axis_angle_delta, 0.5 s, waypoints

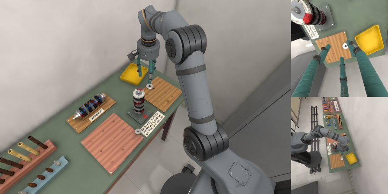R 600 -211 157, -2 0 -100, 91 42 -1, 65. Base. Camera 252 240 726, 37 -47 -80, -77 -64 2

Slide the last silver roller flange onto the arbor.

position: 2.2 -5.4 -9.4; rotation: -0.51 -0.55 -0.67 0.8
base: 0.0 0.1 0.0
